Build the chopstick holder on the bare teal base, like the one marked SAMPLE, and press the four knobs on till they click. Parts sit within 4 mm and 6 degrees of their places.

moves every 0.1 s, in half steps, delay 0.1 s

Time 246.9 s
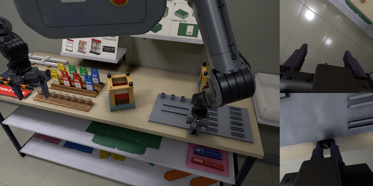C538 R566694416500600500596500471021e558574355 L388630411500600500599500512094e326522388

R498486501
R493462502
R472448512
R441452525
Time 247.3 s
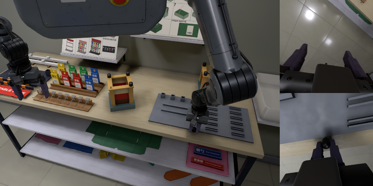C538 R563687417500600500596500471021e557572352 L389630411500600500599500512094e326522388

R413460535
R406464539
R408464540
R406464539
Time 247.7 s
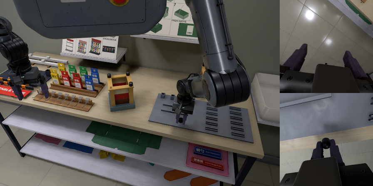C538 R544678425500600500596500471021e551573351 L388630411500600500599500512094e326522388

R406464539
R409466538
R409466538
R407464537
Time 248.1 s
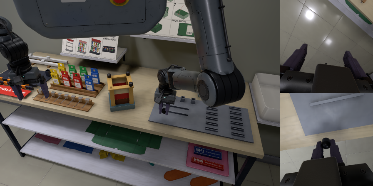C538 R523670434500600500596500471021e552577357 L388630411500600500599500512094e326522388

R406464539
R408464540
R408464540
R407464537
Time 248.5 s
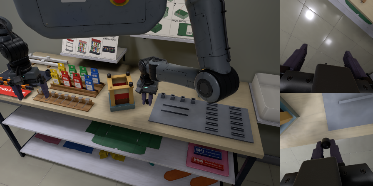C538 R500661443500600500596500471021e554584371 L388630411500600500599500512094e326522388

R407464537
R407464537
R407464537
R406464539
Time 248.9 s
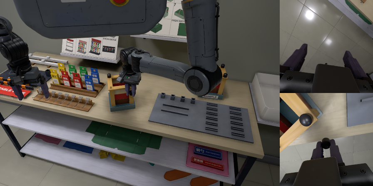C538 R482654450500600500596500471021e547590388 L388630411500600500599500512094e326522388

R406464539
R409464538
R425478531
R450502521
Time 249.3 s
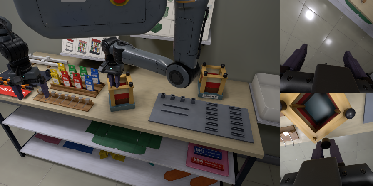C538 R463648459500600500596500471021e534593402 L388630411500600500599500512094e326522388

R473514510
R491510504
hold
hold
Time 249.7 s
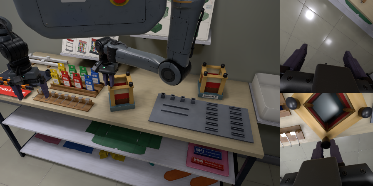C538 R459649460500600500596500471021e530593404 L388630411500600500599500512094e326522388

hold
R500506500
R500512500
R500514498
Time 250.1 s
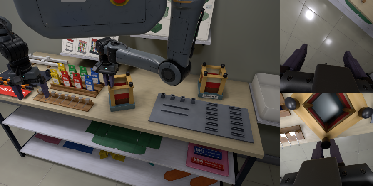C538 R459651460500600500596500471021e530593404 L388630411500600500599500512094e326522388

R500514498
hold
hold
hold
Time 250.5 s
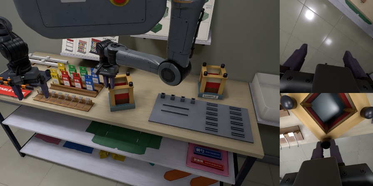C538 R459653460500600500596500471021e530593403 L388630411500600500599500512094e326522388

R502510500
R502518499
R502518499
R503516497
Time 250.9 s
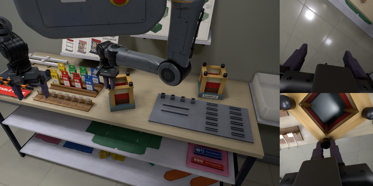C538 R459654460499600501596501471021e530593403 L388630411500600500599500512094e326522388

R505520495
R507526496
hold
R505520495
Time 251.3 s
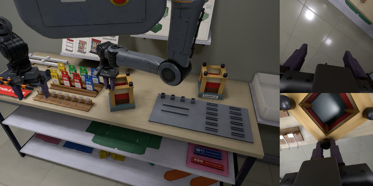C538 R459655460499600501596501471021e530593403 L388630411500600500599500512094e326522388

R503508497
R500496498
R500494500
hold
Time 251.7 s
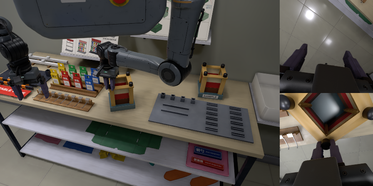C538 R460655460499600501596501471020e530593403 L388630411500600500599500512094e326522388

hold
hold
R500498500500500500513
hold
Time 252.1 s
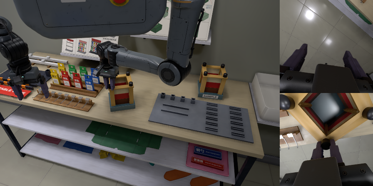C538 R459655460499600500596501471020e530593403 L388630411500600500599500512094e326522388

hold
hold
hold
hold
hold
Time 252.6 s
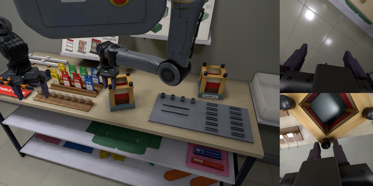C538 R459654460499600500596501471033e530593403 L388630411500600500599500512094e326522388

hold
R500480500500500500540
R500454500500500500540
R504432501498500500540
R510420500499500498532e505500503
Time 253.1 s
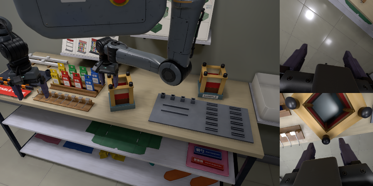C538 R460645460499600500596501471074e531593404 L388630411500600500599500512094e326522388

R518418502
R526422504
R524438504
R518458502
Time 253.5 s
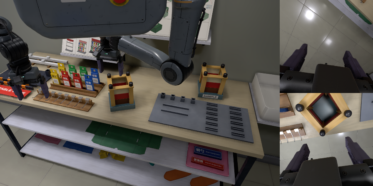C538 R464629461500600500596500471094e533593404 L388630411500600500599500512094e326522388

R510478500
hold
hold
hold
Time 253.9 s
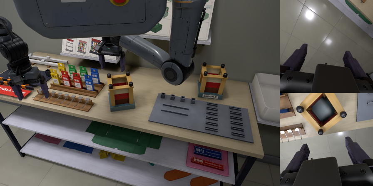C538 R466626461500600500596500471094e533593404 L388630411500600500599500512094e326522388

hold
hold
hold
hold
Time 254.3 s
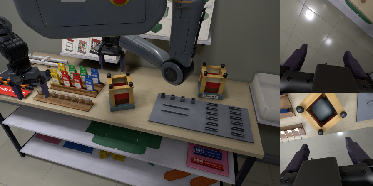C538 R466626461500600500596500471094e533593404 L388630411500600500599500512094e326522388

hold
hold
hold
hold
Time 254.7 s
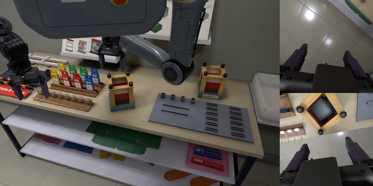C538 R466626461500600500596500471094e533593404 L388630411500600500599500512094e326522388

done
